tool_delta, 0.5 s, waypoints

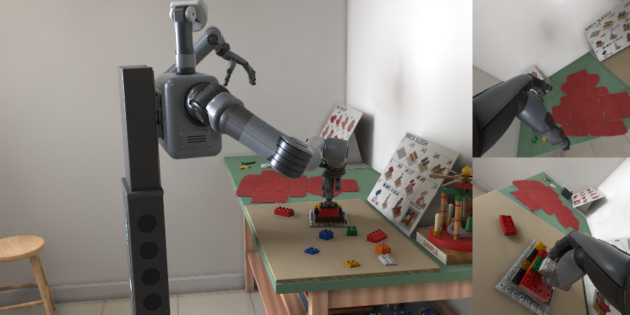R 295 544 1831, 0 100 1, 9 -1 100, 25, tips 17 25 123, 25 67 124, 6 66 124, -13 42 56. L 8 181 2345, 0 100 0, -96 0 -27, 96, tips 17 13 122, 29 -106 123, 6 -107 125, -18 -107 121. Base. Camera 629, -1 21 98, 100 3 0

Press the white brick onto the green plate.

R500499515501501500485t504530488i499486495m500484494r500500501 L500498501500500500500 B500500500
